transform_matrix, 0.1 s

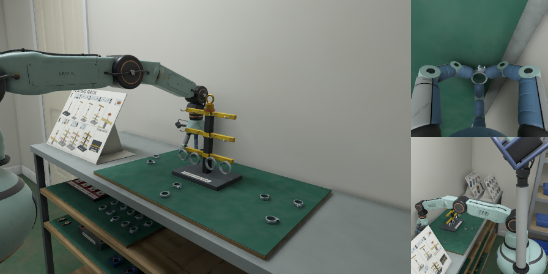R 702 -14 20, 6 0 -100, 96 -28 6, 23, tips 0 -19 131, 17 9 131, -17 9 131. Base. Camera -154 -762 356, 75 62 -23, 64 -77 4
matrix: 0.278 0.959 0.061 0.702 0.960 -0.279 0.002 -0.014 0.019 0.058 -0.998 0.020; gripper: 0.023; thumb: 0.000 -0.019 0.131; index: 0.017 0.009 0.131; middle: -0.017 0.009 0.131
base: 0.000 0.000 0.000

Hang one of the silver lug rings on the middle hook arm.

matrix: 0.253 0.966 0.054 0.696 0.967 -0.253 -0.003 -0.012 0.011 0.053 -0.999 0.049; gripper: 0.008; thumb: 0.000 -0.007 0.124; index: -0.001 -0.001 0.117; middle: 0.000 0.000 0.117
